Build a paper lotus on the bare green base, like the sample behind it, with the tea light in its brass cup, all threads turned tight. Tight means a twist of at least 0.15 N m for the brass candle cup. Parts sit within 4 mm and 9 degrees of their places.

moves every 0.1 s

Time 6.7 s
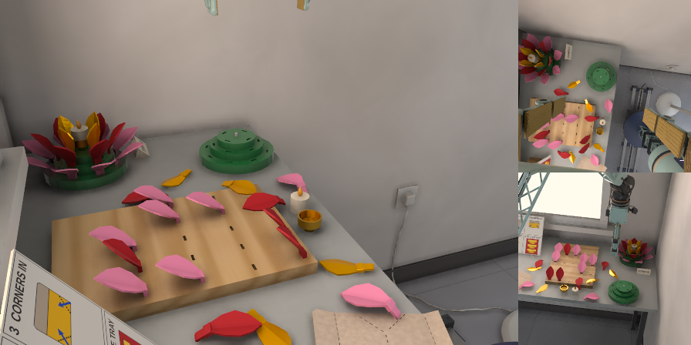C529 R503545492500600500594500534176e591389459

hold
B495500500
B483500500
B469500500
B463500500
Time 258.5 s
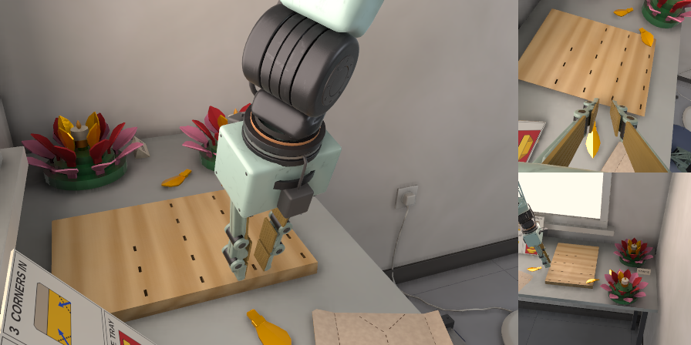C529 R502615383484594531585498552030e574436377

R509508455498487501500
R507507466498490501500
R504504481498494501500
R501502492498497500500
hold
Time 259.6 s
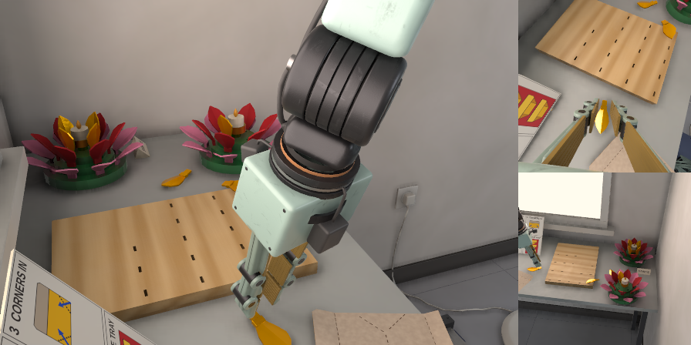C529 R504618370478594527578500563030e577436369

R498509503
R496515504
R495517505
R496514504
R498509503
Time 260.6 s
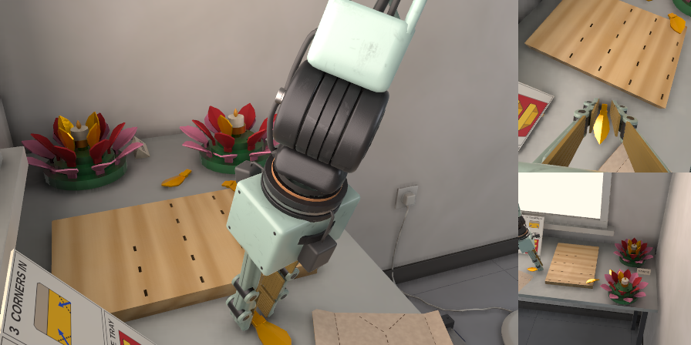C529 R502626372478594527578500563030e571441368

R500501500500500500490
R500501500500500500490
R500500500500500500497
hold
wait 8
R500496500
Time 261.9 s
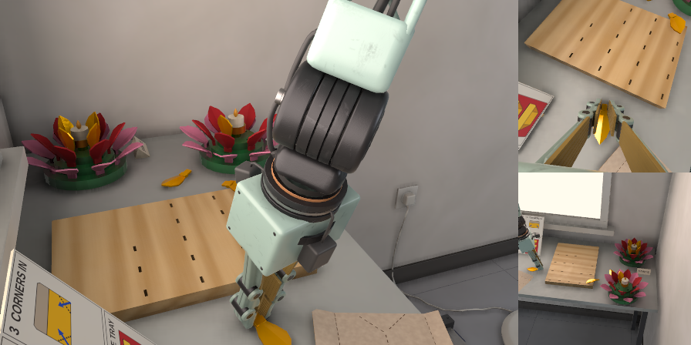C529 R502626372479594527578500563018e571441368

R500491500
R500483499
R500479499
R500481500
R499488501
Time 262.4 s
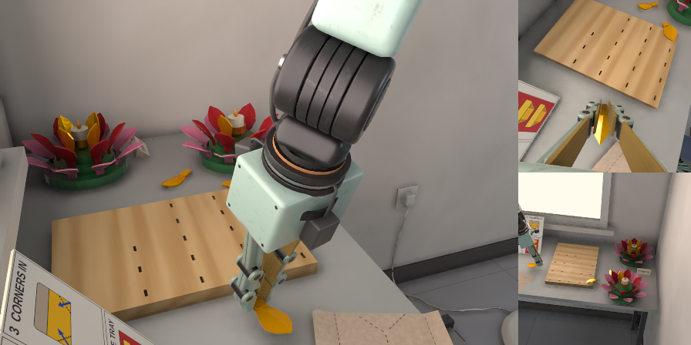C529 R502618372478594526578500563018e576436370

R500495500
R500499500
hold
hold
hold
R495500505499500499500
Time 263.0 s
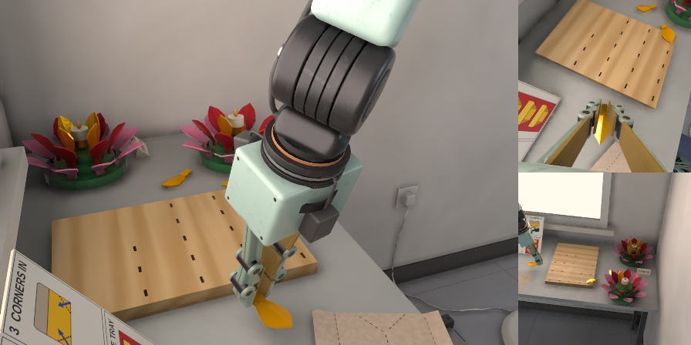C529 R502616372479594527578500563018e577435371

R490500511498501499500
R481500522495502497500
R473500531493503496500
R466500538492504496500
R465500539492504496500
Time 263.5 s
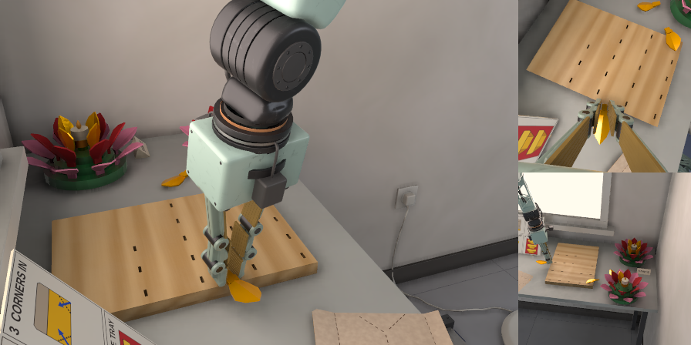C529 R490616385486597519581501559018e570438384

R464500540492504495500
R464501540492504495500
R464500540493504496500
R465500540494504497500
R465501540495505498500
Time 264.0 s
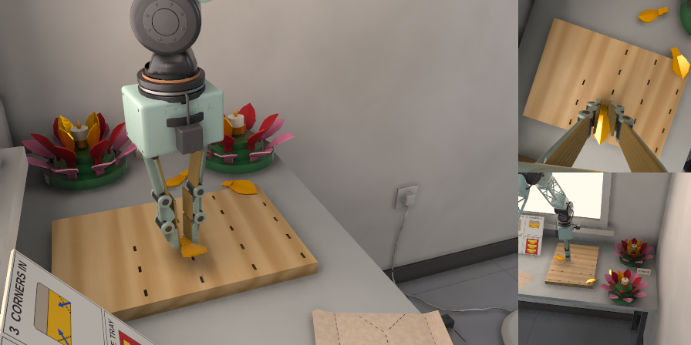C529 R470616406498600505585499552018e556448405

R464501541497505499500
R464500540499504500500
R464501540500504502500
R464501540501505503500
R464501541502505503500
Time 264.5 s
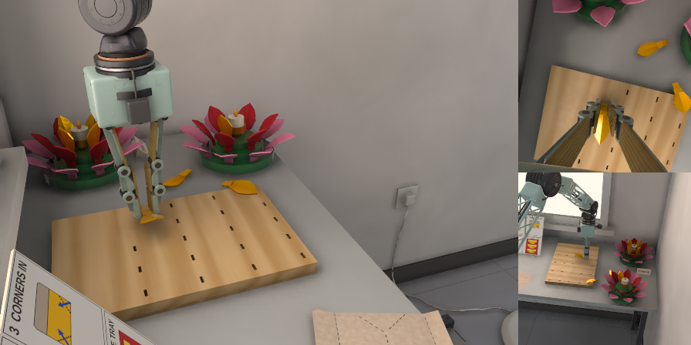C529 R452616426501600500589499545018e545462420

R464501540503504503500
R464501540503504503500
R464502540503505503500
R466505538503505502500
R475516526
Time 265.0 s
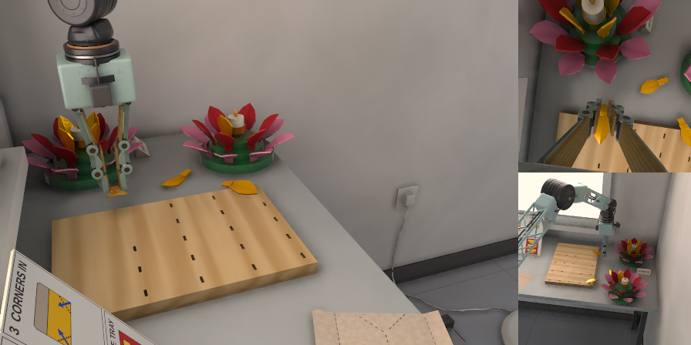C529 R431616450499600503593500537018e536480431

R486528515502501503500
R495526506
R498515500
R500507498
hold
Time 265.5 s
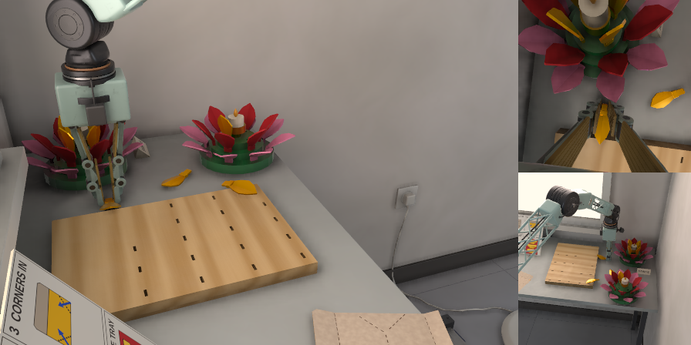C529 R427627454497600504593501536018e532487433

hold
hold
R499500500500500500512
hold
R500500500
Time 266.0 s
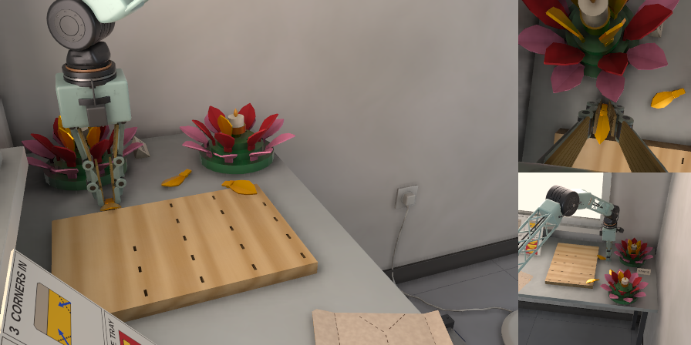C529 R427627454497600504593501536019e532487433

hold
hold
hold
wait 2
R500494500
R501488499501500500503
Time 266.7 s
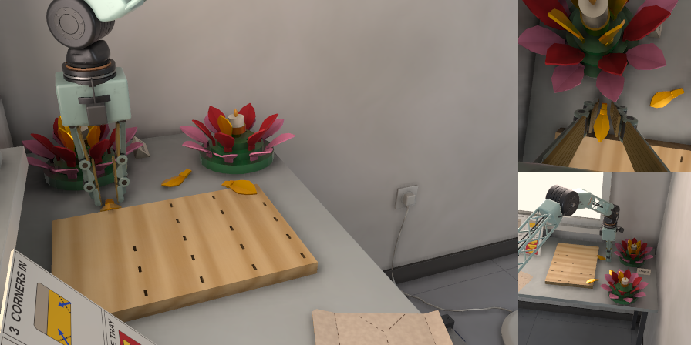C529 R427625454497600504593501536030e532486433

R502483494504500501500
R504483489508500502508
R506487485512500504500
R507493481515500505506
R508497479517501505500
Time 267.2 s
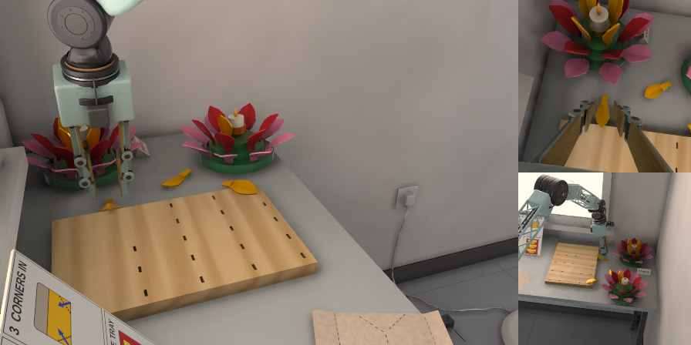C529 R430619447490597523593501536044e537475421

R508497479517501505505
R507497480516500505500
R506497482514500505500
R504499487511500503500
R503499493507500501500
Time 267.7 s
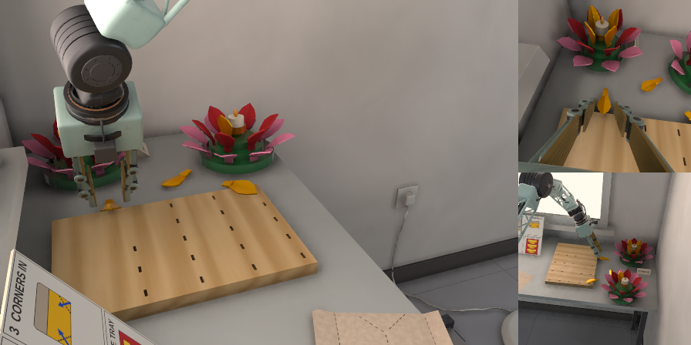C529 R433617438481587545593501536049e540469404

R501500497
R500499499501500500500
hold
hold
hold
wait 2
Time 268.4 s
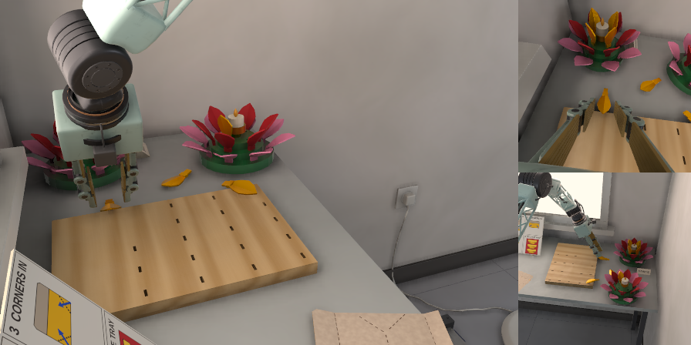C529 R433617437481587546593501536049e540469402

R499505502
R498509504500500499500
R497515507
R496517509
R497515508
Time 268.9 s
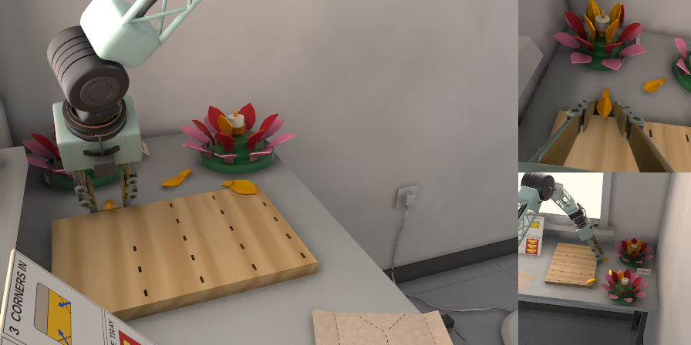C529 R432623440482587546593500536049e537474404

R498508505
R499503502
hold
hold
R500500500500499500490
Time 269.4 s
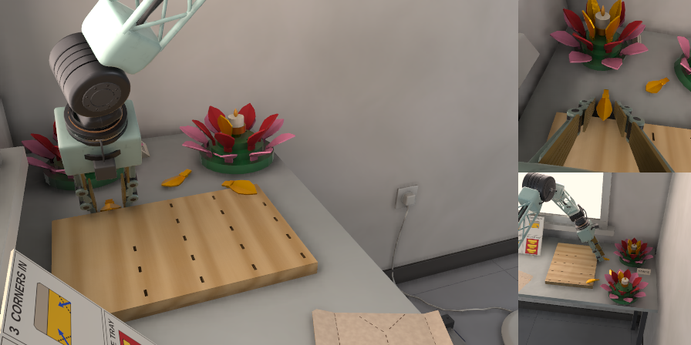C529 R431625441482587546593500536049e536475404

hold
hold
hold
R500499500
R500496500
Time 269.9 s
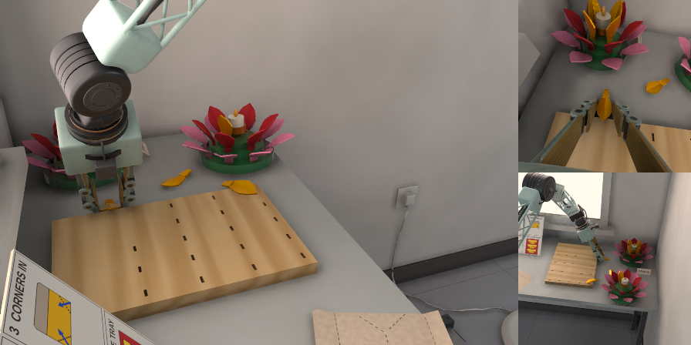C529 R431625441482587546593500537039e537475405

R500491500
R500483500
R500479500
R500481500
R500488500
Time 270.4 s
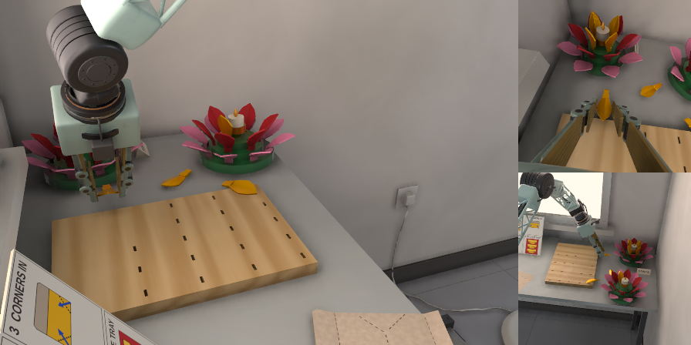C529 R431616441482587546593500537039e540470405

R500495500
R500498500
hold
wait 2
R503500500500499498500
R506499499500497496500
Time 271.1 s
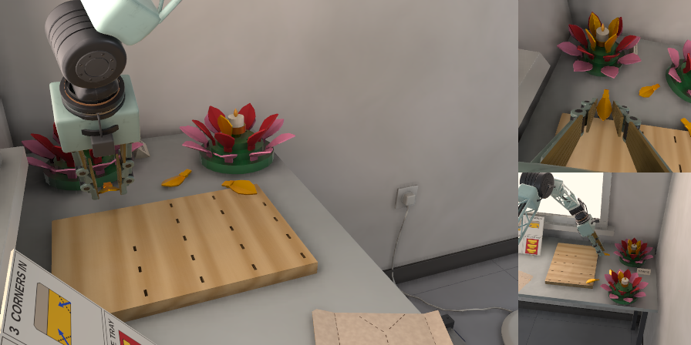C529 R432615441483587546593498538039e540469405

R512498498500495492500
R517497496500493488500
R520497495500491486500
R522497496500491485500
R522497496499491484500
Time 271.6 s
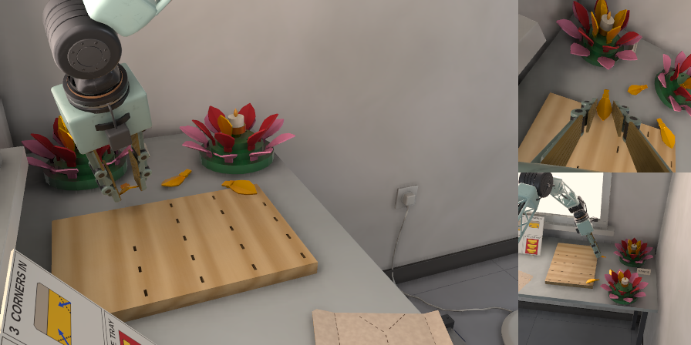C529 R441614440494589545584480550039e541468404

R522497496499491484500
R523497496498490484500
R523497495498490484500
R522497496497491484500
R522497495497491484500
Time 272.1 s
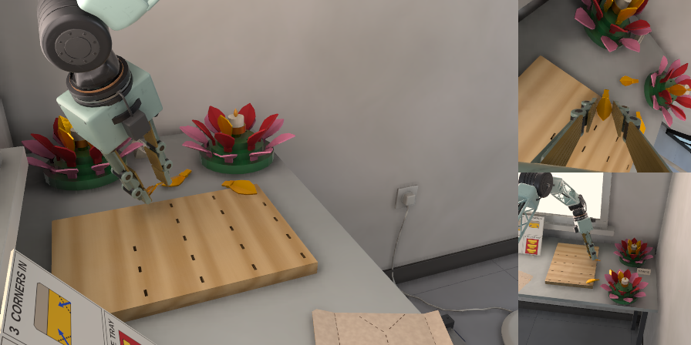C529 R455612437513590542562459567039e541468404

R522496496496491484500
R523497495496491484500
R523497496496491484500
R523497496495491484500
R523497496495491485500
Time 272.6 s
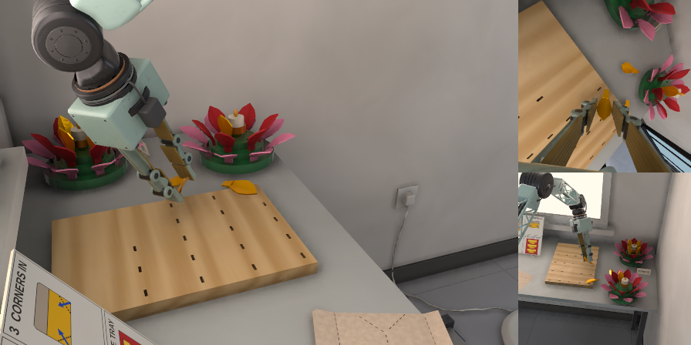C529 R467610435530587540535452580039e540470404

R522498496495491485500
R522497495494491484500
R522497496493491484500
R523497496493492485500
R523497496493492485500
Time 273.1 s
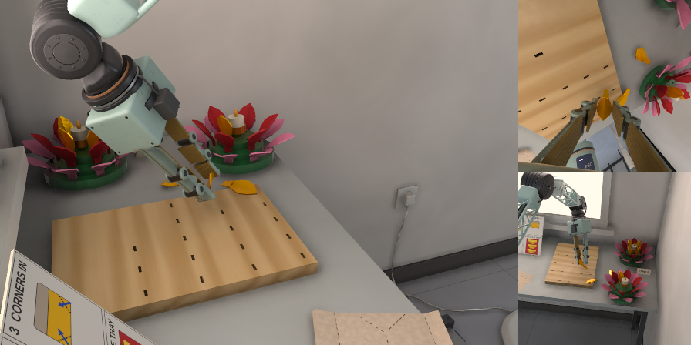C529 R478608433544582537509455589039e539472404

R523497496493492485500
R522496496492492485500
R522496495492492485500
R523497495491493485500
R523497496491493485500
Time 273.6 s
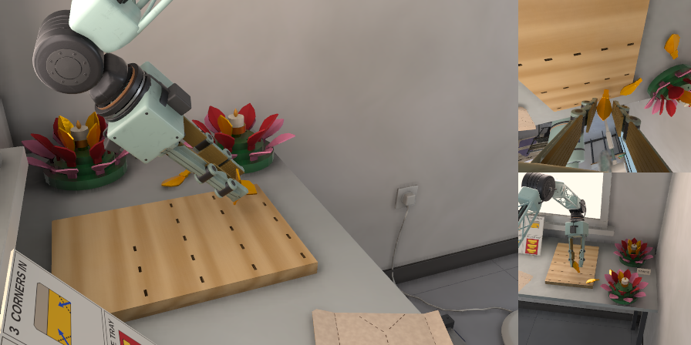C529 R492606430560573533482472594039e537474404

R522497497491493485500
R522497495491494485500
R522498495490494486500
R520501496490494487500
R518505497492495488500
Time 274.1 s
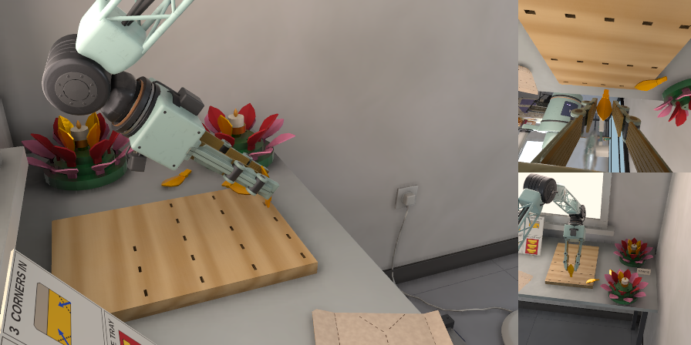C529 R504605428572562530465496594039e535478405

R511511498495498492500
R505513499498500496500
R501509500
hold
hold
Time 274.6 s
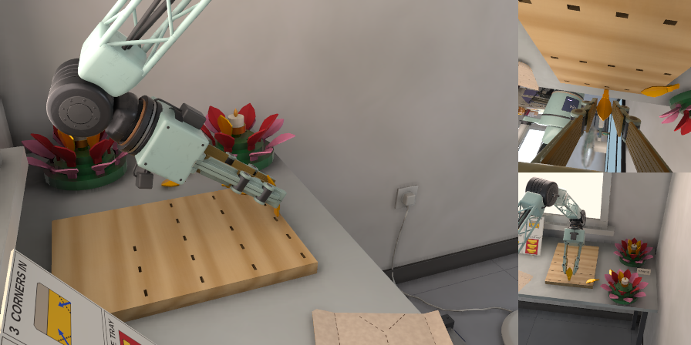C529 R506609428576559529464500593039e532483405

hold
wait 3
R500502500
R499505500
R499506500
R500506500
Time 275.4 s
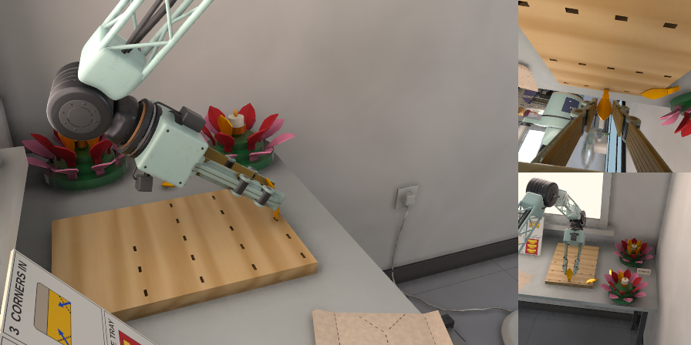C529 R506611428576559529464500593039e531484405

R500507500
R500508500
R500507500
R500505500
R500503500
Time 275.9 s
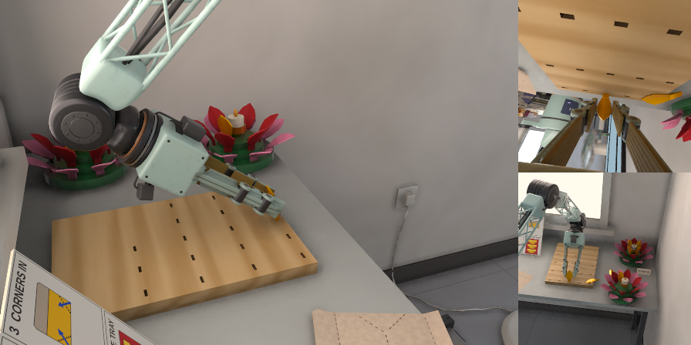C529 R506615428576559529464500593039e530487405

hold
hold
R500500500499500503500
R500499500498500506500
R501498500497500510500
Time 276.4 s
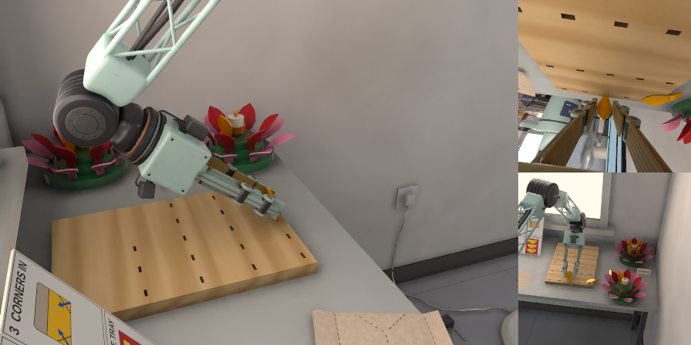C529 R506615428573562528464500593039e532484405

R501498501495500514500
R502497501494500517500
R501496501493500519500
R501496500492500519500
R502496501492500519500
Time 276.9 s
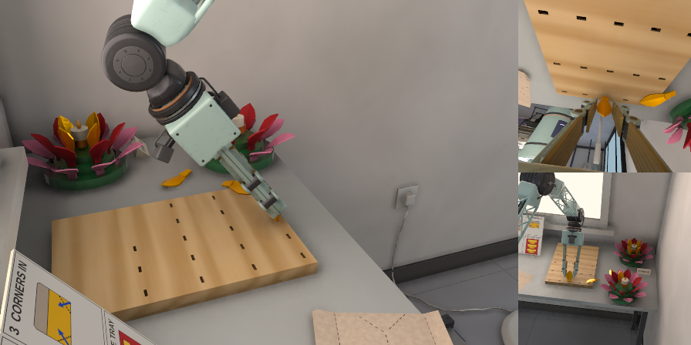C529 R507614428552583521463500593039e546460410

R502497501493501519500
R503497501493501519500
R502497501493500518500
R503497501492500518500
R502499501492500518500
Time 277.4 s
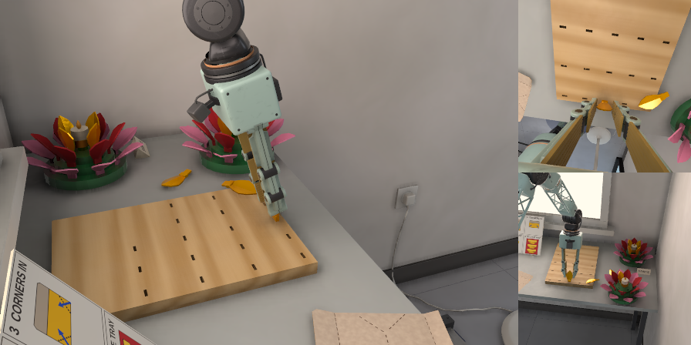C529 R508613428521597509464500593039e565440416

R503498502493500517500
R502496500495500513500
R501493501496500509500
R500487501
R500481500499500501500
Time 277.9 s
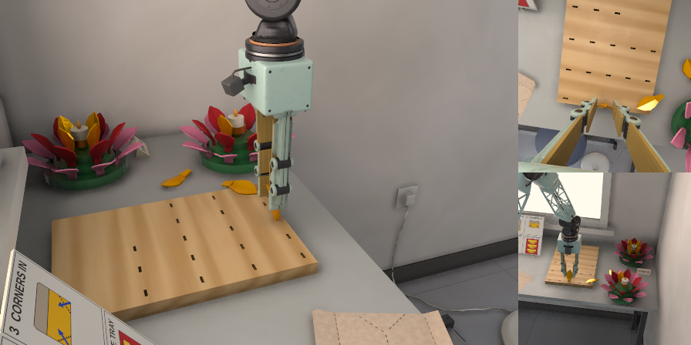C529 R509610429500600500463500593039e578429420

R500479499
R500484500
R500491500
hold
hold
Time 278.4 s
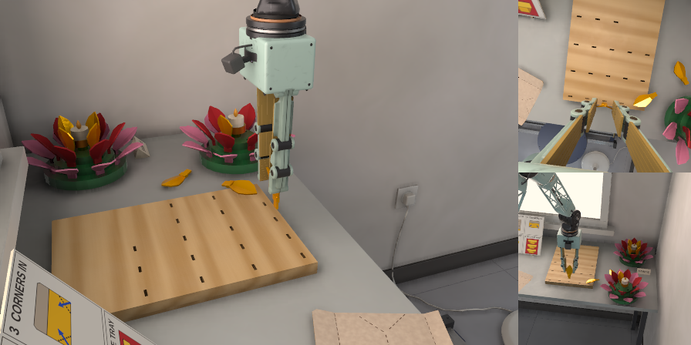C529 R509603429500600500463500593039e583426420

hold
R499494502500501500500
R499486504500502500500
R498473507500502500500
R496463511500504500500
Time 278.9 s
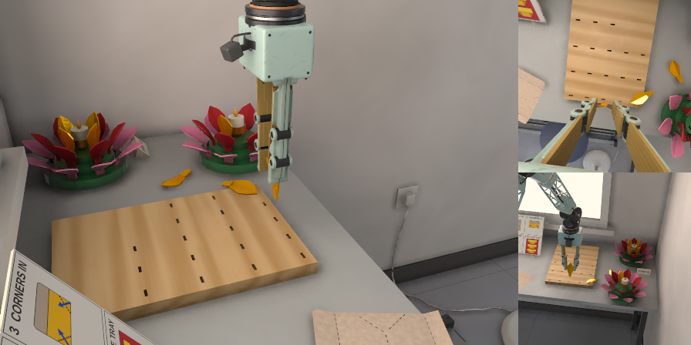C529 R509597431500600500466500594039e587423420

R494459519500507500500
R491462528500509499500
R487471538500512499500
R484481544500514499500
R483491549501515500500
